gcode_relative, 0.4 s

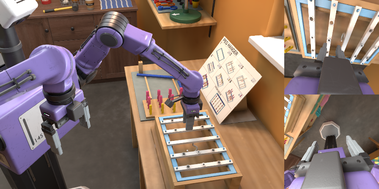R 345 -97 424, 0 0 -100, 0 -100 0, 94. L 496 357 158, 1 0 -100, 61 -79 0, 32. Base. Camera 752 -411 910, -42 68 -60, 86 51 -2

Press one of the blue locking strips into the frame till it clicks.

T2 G91 G1 X-58.9 Y73.2 Z-3.8 A0.2 B0.2 C-3.1 S31.8
